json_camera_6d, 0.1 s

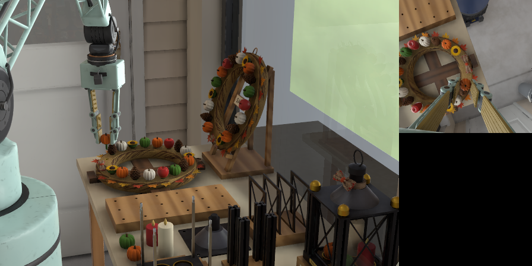R -297 8 2110, 0 95 32, -98 -6 18, 34. Base. Camera 858, 1 -94 -35
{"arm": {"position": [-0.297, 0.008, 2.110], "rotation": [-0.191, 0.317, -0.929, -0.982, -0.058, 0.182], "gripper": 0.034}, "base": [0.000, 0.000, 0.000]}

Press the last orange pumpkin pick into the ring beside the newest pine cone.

{"arm": {"position": [-0.298, 0.012, 2.113], "rotation": [-0.191, 0.327, -0.925, -0.982, -0.068, 0.178], "gripper": 0.000}, "base": [0.000, 0.000, 0.000]}
